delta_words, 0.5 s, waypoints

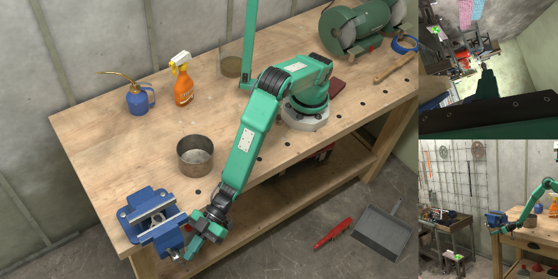R -58 1121 464, -54 43 -72, 75 -15 -65, 0. Camera 1119, 0 78 62, 100 0 0

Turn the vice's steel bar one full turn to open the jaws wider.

R right 15 up 107 away 7 tipaway 14 cw 3 tipright 17 open 1
